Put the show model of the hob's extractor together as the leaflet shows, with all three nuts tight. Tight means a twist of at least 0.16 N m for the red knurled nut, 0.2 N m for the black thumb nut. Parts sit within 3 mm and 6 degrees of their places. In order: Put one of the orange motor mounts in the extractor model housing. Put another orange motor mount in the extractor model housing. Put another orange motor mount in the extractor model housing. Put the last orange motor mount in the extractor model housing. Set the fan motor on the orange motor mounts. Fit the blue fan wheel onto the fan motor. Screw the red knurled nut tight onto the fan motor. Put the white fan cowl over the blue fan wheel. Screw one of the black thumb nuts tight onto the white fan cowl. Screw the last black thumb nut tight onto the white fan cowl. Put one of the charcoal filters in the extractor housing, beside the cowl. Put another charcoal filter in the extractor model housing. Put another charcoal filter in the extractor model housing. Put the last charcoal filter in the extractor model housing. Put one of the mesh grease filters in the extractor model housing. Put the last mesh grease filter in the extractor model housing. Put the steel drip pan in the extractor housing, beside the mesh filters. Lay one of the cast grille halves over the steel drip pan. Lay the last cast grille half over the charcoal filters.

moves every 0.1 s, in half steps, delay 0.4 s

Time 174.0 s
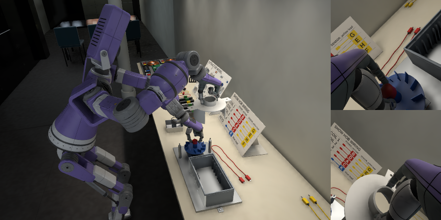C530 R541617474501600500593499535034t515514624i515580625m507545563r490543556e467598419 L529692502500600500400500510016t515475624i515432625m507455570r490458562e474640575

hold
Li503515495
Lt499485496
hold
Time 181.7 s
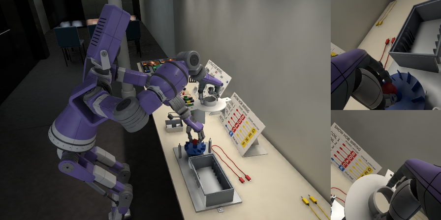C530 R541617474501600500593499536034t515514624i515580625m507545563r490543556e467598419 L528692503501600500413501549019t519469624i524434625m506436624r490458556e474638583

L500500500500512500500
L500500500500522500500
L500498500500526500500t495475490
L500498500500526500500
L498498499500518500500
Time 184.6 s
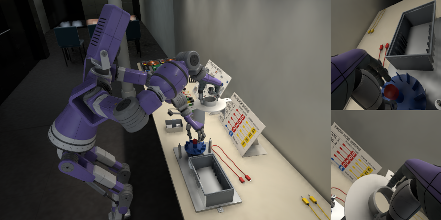C530 R541617474501600500593499536033t516514624i515580626m507545563r490543556e467598419 L528688503501600500421500562038t515479624i524427625m506427625r490460566e474636585

R475584556500508500500 L485442600502484501500
R474588557500508500500 L484440602502484501500
R474588557502508501500t500518497 L484440602500484503500e460464574
R476588559502508501500 L484442602500484503500e456460572
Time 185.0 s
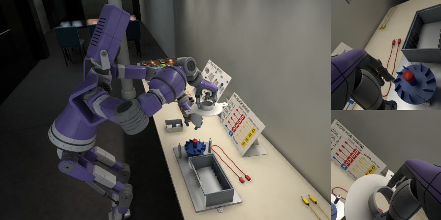C530 R538627480501600500595500532033t516514624i515580626m507545563r490543556e467601418 L526677520500600500416501554038t515480624i524427625m506427625r490460566e472630601

R475588556500506500500e530516526 L484442602500482500500
R479584547500506500500e527516524 L484444602500482500500
R485576536500506500500 L484444602502484501500
R489566522 L485446604500484503500
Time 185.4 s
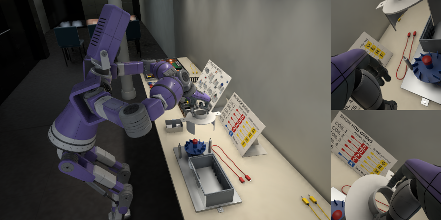C530 R533644491500600500596500526033t516514624i515580626m507545563r490543556e470605420 L523665540500600500410500544038t515480624i524426625m506427625r490460566e464624617

R496544509500504500500 L486448603500484503500
R499520502 L484448602500484500500
L483450603500484500500
L483452603502484501500
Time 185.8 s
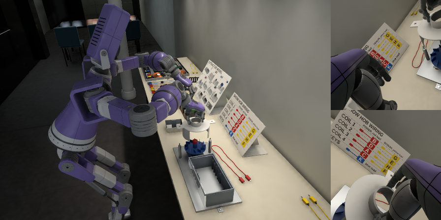C530 R529662501500600500598500522033t515514624i515580626m507545563r490543556e476609425 L520653561501600500405501533038t515480624i524426625m506427625r490460566e454617631

L485452607502484501500
L485452607500484500500
L484454606499484502500e447478523
L484452606500484500500e449480520
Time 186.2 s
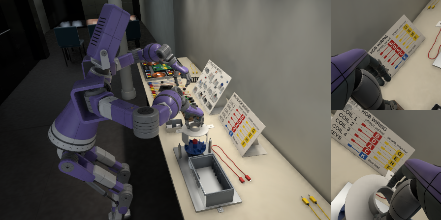C530 R528668502500600500598500520033t515514624i515580626m507545563r490543556e477611427 L516642582500600500402500522038t515480624i524426625m506427625r490460566e441613640

L483452603502484501500
L484460602502484501500
L487472594500484500500
L489502564500488500500
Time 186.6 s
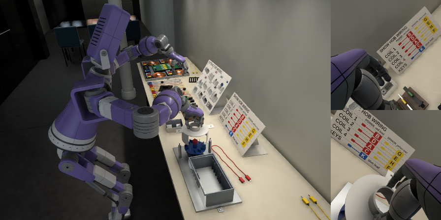C530 R528668502500600500598500520033t515514624i515580626m507545563r490543556e477611427 L513633604500600500401500510038t515480624i524426625m506427625r490460566e430610646

L494522530502490501500
L500522507
L502508501
L500502500
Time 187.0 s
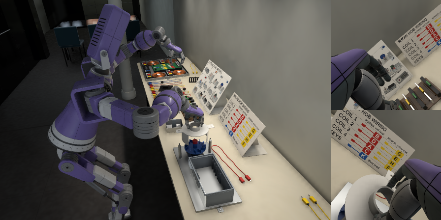C530 R528668502500600500598500520033t515514624i515580626m507545563r490543556e477612426 L510625625500600500400500499038t515480624i524426625m506427625r490460566e422608649

hold
R500502500
R500512503500498500500
R500526503501498498500
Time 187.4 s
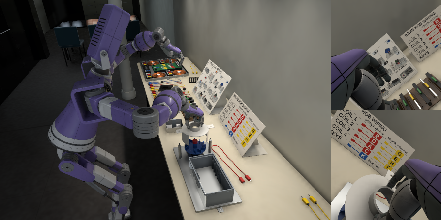C530 R528668502500600500598500520033t515514624i515580626m507545563r490543556e477612426 L509628629499600500400499495038t515480624i524426625m506427625r490460566e420609649

R500540503t499518497i502481497
R499550502
R500554500e504518505
R500554500e504516505
R498546499
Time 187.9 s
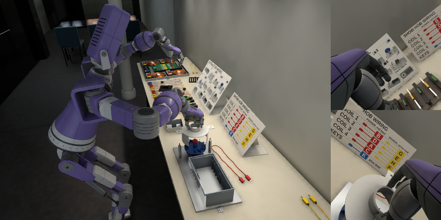C530 R528670503500600500598500521033t515514624i515580626m507545563r490543556e478613427 L509628629499600500400499495038t515480624i524426625m506427625r490460566e420609649

R498538499
R500522500
Rt502518497
hold
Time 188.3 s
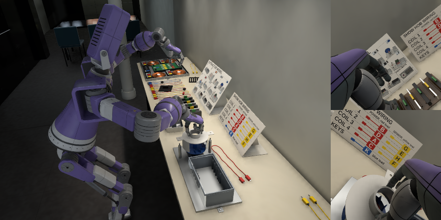C530 R528681503501600500598499521033t513514624i515580626m507545563r490543556e478617428 L509628629499600500400499495038t515480624i524426625m506427625r490460566e420609649

hold
R500502500
R500506500
R500510500
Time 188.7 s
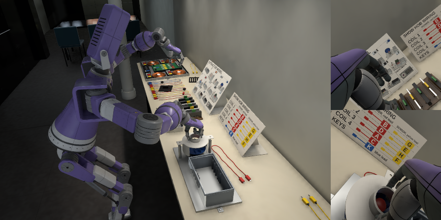C530 R528686503501600500598499521033t513514624i515580626m507545563r490543556e479619428 L509628629499600500400499495038t515480624i524426625m506427625r490460566e420609649

R500512500
R500514497
R500500500
hold
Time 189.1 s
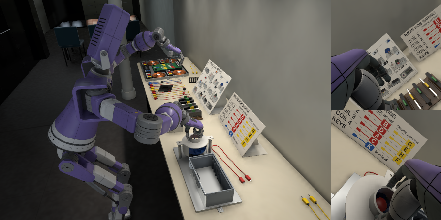C530 R528687503501600500598499521033t514514624i515580626m507545563r490543556e479619428 L509628629499600500400499495038t515480624i524426625m506427625r490460566e420609649

Rt503519497i502482497
hold
hold
hold
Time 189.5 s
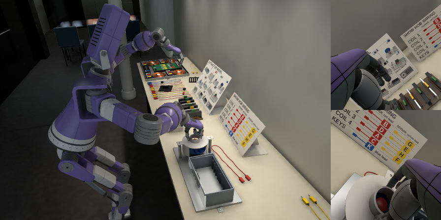C530 R528687503501600500598499521034t514514624i515579626m507545563r490543556e479620428 L509628629499600500400499495038t515480624i524426625m506427625r490460566e420609649

hold
R500502497
R500508497
R500512497502500501500
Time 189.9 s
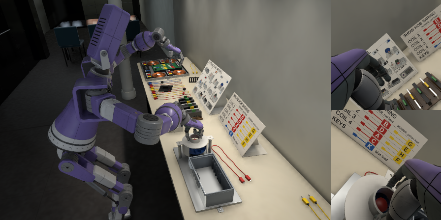C530 R528687503501600500598499521034t515514624i515579625m507545563r490543556e479620428 L509628629499600500400499495038t515480624i524426625m506427625r490460566e420609649

R500512500
R500510500
R500510500
R501510498
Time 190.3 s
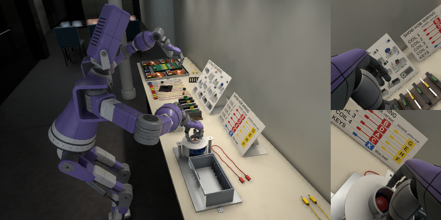C530 R528688503501600500598499521034t515514624i515579625m507545563r490543556e478620428 L509628629499600500400499495038t515480624i524426625m506427625r490460566e420609649

R501508498
hold
hold
Rt501511499i501490499
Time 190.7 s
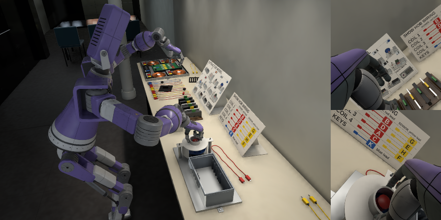C530 R528691503500600501598499521034t515514624i515579625m507545563r490543556e478621428 L509628629499600500400499495038t515480624i524426625m506427625r490460566e420609649

Rt500502500i500498500
Rt500499500i500501500
Rt500498500i500501500
Rt500498500i500501500
R500502500t500498500i500502500
Rt500494500i500507500m500499503r500499503
Rt500495500i500506500m500499506r500498506
Rm500500506r500497506
Rm500500506r500499506
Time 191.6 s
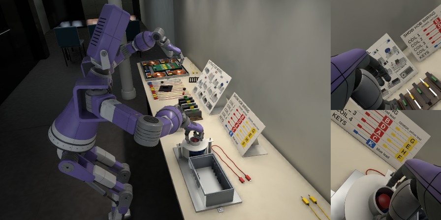C530 R528691503501600501598499521037t515511624i515582625m507545563r490543556e478622428 L509628629499600500400499495038t515480624i524426625m506427625r490460566e420609649

R500492500m500500505r500500504
R500476500m500499504r500500503
R503456492500498500500
R512438476500496500500r500500501
